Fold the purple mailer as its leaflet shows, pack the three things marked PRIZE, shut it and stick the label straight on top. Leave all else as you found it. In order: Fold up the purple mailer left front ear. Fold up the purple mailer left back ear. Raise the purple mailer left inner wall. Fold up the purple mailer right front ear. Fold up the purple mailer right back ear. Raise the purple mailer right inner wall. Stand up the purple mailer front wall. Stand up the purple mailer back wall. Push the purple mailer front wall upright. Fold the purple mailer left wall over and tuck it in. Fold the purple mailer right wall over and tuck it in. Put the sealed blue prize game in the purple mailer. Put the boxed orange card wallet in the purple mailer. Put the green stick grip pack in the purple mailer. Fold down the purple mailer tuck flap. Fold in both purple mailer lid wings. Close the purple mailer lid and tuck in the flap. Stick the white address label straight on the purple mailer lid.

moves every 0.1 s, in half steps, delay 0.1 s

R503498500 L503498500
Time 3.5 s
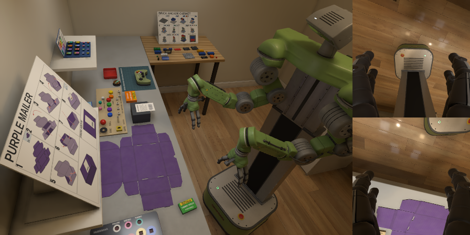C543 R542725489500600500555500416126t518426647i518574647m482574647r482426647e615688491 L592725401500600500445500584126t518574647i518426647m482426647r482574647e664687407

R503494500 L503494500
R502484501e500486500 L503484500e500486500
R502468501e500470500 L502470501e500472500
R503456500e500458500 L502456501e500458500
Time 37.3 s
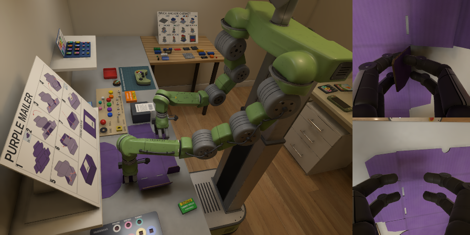C543 R503735457504599485527485405039t518472630i518527631m482528631r482473630e573680493 L471741393500600501524501403000t518493634i518480645m482483645r482504640e548672396

hold
L510500488
L518500476500498500500
L521498468
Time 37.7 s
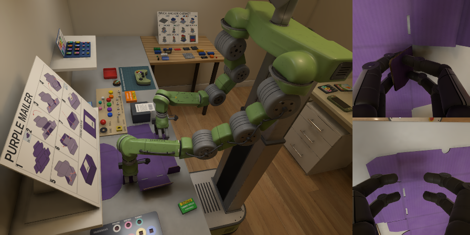C543 R503735457504599485527485405039t518472630i518527631m482528631r482473630e573680493 L471741392500600501524500403000t518492633i518481648m482484646r482501641e548673395

L521498468500496500500t501510510r500502502
L521498468t502511510i500507498
L521498468t502513510i500507498m500507498r500503502
L523502470498498499500t502512507i500508498m500507498
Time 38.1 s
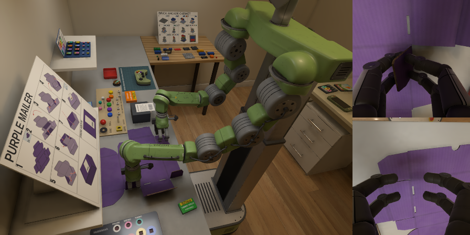C543 R503735457504599485527485405039t518472630i518527631m482528631r482473630e573680493 L475741385500600501526501403000t519499641i518483647m482486645r482502643e552675393

L522502471t500508505i500508498m500506498r500499500
L513500482500498500500t499499501i500508498m500506498r500494498
hold
hold
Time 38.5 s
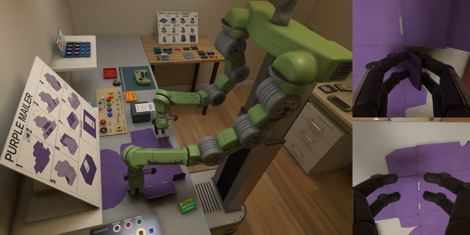C543 R503735457504599485527485405039t518472630i518527631m482528631r482473630e573680493 L479741379500600501528501404004t520509647i518489646m482490644r482507645e555676391

hold
Lt499493495i500506498m500506498r500492496
Lt498490492i500508497m500507497r500489494
L503498500t500511499i500492500m500493499r500507499
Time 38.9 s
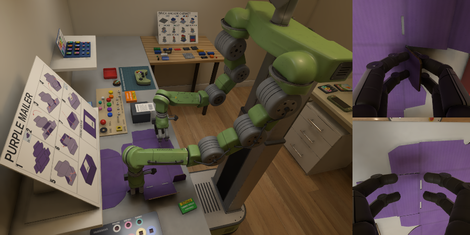C543 R503735457504599485527485405039t518472630i518527631m482528631r482473630e573680493 L479741379500600501528501404001t519506646i518489646m482491644r482507645e555676391

Lt501517503i500490501m500492500
Lt502521504i500491500m500493499r500509501
Lt500522503i500489501m500489502r500512503
Lt500520500i500488501m500486503r500514503
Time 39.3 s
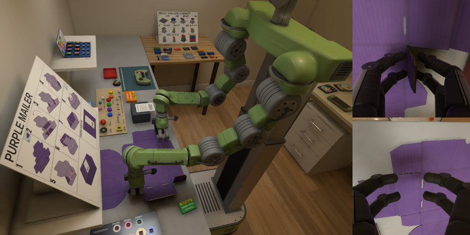C543 R503735457504599485527485405039t518472630i518527631m482528631r482473630e573680493 L479741379501600501528501404024t519521647i518481647m482484644r482512644e555676391

Lt499517499i500488501m500485503r500514503
L502500501i500488501m500486502r500513502
Li500488500m500487501r500512501
Li500489499m500488500r500511500
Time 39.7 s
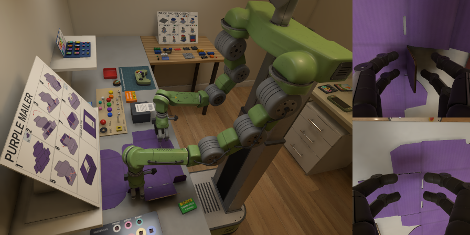C543 R503735457504599485527485405039t518472630i518527631m482528631r482473630e573680493 L479741379501600501528500404059t519543647i518468648m482468647r482528648e555676391

Li500492499r500510499
Li500495499r500509499
hold
hold
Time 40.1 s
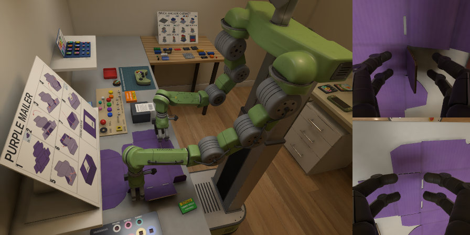C543 R503735457504599485527485405039t518472630i518527631m482528631r482473630e573680493 L479741379501600501528500404071t518544647i518457647m482457647r482541647e555676391

R510510513 L525470513499498502500
R515520526498498499500 L551446527499496502500
R517520527 L569452545
R513518519500498500500 L575472563
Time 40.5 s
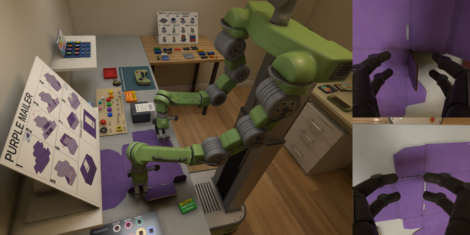C543 R505737459505599485528484405039t518472630i518527631m482528631r482473630e575681494 L484735382500600500529500404072t518544647i518456647m482456647r482544647e561678393

R509518511e504504501 L557494585e553508527
R508520506 L534516596
R505520504 L517540582
R506520502 L508558559
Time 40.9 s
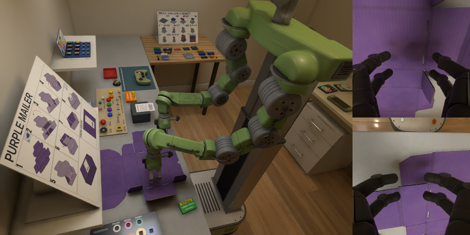C543 R507741462505599485529484406039t518472630i518527631m482528631r482473630e577682495 L496733399499600500529500404072t518544647i518456647m482456647r482544647e573681398

R507516504 L504556532500500500500
R509516505 L504544511
L503536503
L504534498m500499500
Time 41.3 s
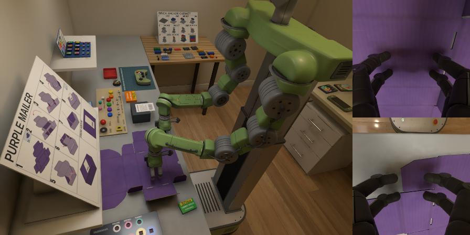C543 R508746463505599485529484406039t518472630i518527631m482528631r482473630e579682495 L497745407500600499529499404072t518544647i518456646m482457647r482544647e574684400

L505536497i500498501m500497500
R497502497 Li500497502m500496501r500498501
Li500499502m500494501r500497501
Lt500499501i500500503r500496502
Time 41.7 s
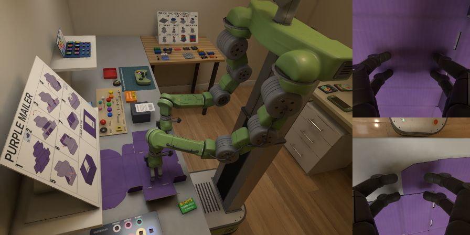C543 R509746463505599485529484406039t518472630i518527631m482528631r482473630e579682495 L497745408498600500529500404072t518545646i518457645m482457646r482546646e573683400

Lr500495502
Lt500498501i500501503m500493501r500494503
R494502498
R490502497
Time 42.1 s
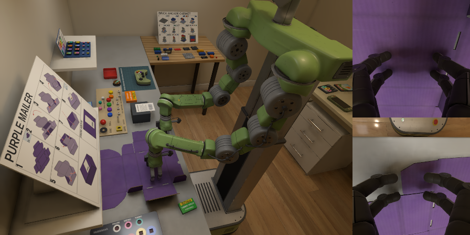C543 R509746463505599485529484405039t518472630i518527631m482528631r482473630e579682495 L497745408499600500529500404071t518545647i518457646m482455647r482545647e573684400

Lt500500499i500497500m500504499r500498499
R493502499 L507538495t500501498i500495500m500507499r500497499
Lt500502498i500493500m500509499r500496499
Li500492501m500512499r500493500
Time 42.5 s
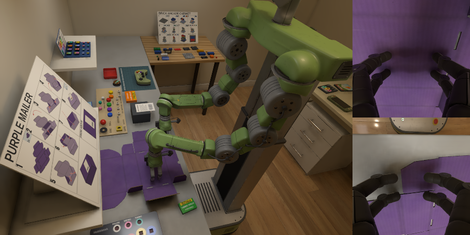C543 R508746463505599485529484405039t518472630i518527631m482528631r482473630e578683495 L497745408499600500529500404070t518544646i518458645m482452646r482546646e573684400

R497502497 Li500493501m500514500r500491502
R498506496 Lt500500502i500495502r500493503
R497512495
R495516493 Lt500500502i500499502m500495501r500497502
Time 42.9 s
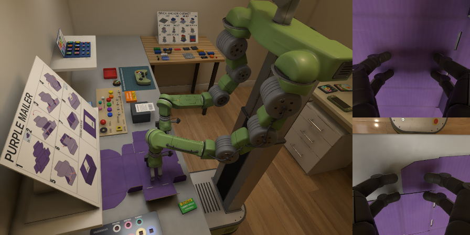C543 R508746463505599485529484405039t518472630i518527631m482528631r482473630e578683495 L497745408498600500529501404071t518544645i518457645m482460645r482546645e574684400

R496516492 Lt500500502i500500503m500491501r500496503
R497510487 Li500501503m500488501r500494503
R501504483500500500500 Li500502503m500486500r500493503
Rt500500501r500499501 Lt500499500i500501503m500487500r500491502
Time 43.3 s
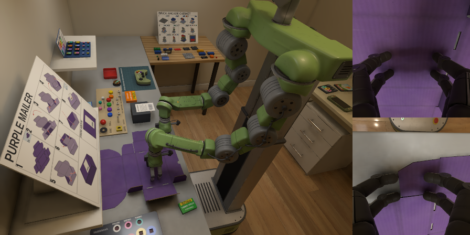C543 R508749461504599485529484405039t518472630i518527631m482528631r482473630e577683495 L497745408499600499529500404071t518544648i518458646m482457646r482546647e573683401

R499504492 Lt500499499i500499503m500494500r500490501
R499496492 Lt500499498i500496500m500508500r500497498
R499484492t500503500r500502500 Li500493500
R501474490 Li500491500r500496498
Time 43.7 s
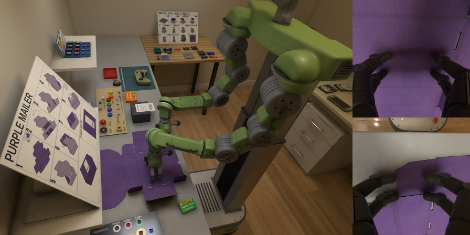C543 R508748460504599485529485405043t518469632i518527631m482528631r482470631e578683495 L497745408499600500529500404069t518543647i518458646m482448646r482546647e573684400

R502468486t501506498r500504499 Lt500501501m500512501r500492500
R504464480 Lt500501502i500492502m500514501r500490502
R505464473t500507498r500505498 Li500493502m500515501r500492503
R508466465t500508498r500505498
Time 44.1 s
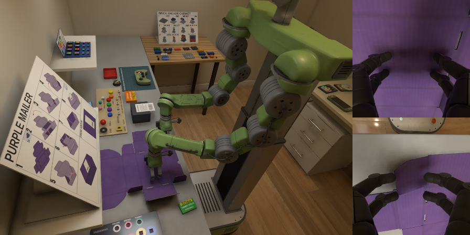C543 R509741459504599485529485405043t519469632i518527631m482528631r482469631e578682495 L496745408499600500529500404070t519544646i518458645m482450646r482545645e573684400

R511470459r500505499 Lt499500500i500496502m500505501r500500501
R512480455t500507499r500505499 Li500494501m500505500
R511488452r500503500 Lt499500499m500506501
R511498452r500500502 Lm500508501r500499501
